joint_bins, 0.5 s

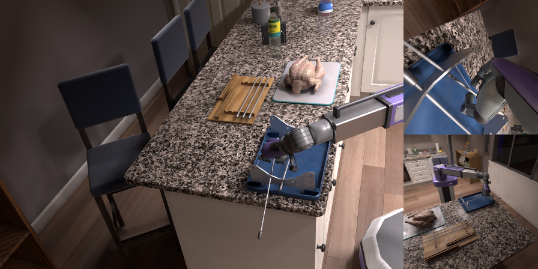R joints -58 90 171 -43 -77 36, 524 517 81, 15 -43 -89, 95 31 1, 2, tips 17 32 104, 18 63 105, 7 37 87, -9 31 78, -18 32 70. Torso joints 672. Base. Camera -77 1456 1072, 57 -57 -59, -77 -62 -16

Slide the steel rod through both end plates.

128 127 128 128 128 128 0 128 132 128 128 123 127 128 128 128 128 128 128 128 128 128 128 128 128 128
